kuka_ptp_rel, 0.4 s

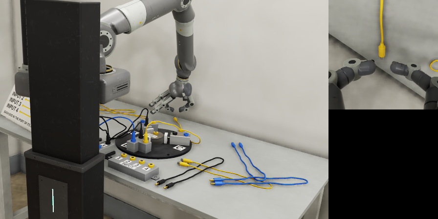R joints 27 62 23 89 -19 24 -137, 711 -54 58, 25 20 -95, -57 82 2, 23, tips 0 -24 158, 30 124 157, 0 22 160, -30 124 157. Torso joints 881. Base. Camera -1023 -729 636, 88 38 -30, 41 -91 6

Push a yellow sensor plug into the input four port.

PTP_REL {A1 -0.16, A2 4.79, A3 -0.38, A4 -2.84, A5 -0.38, A6 -1.44, A7 -2.13}
GRIP(23.0)
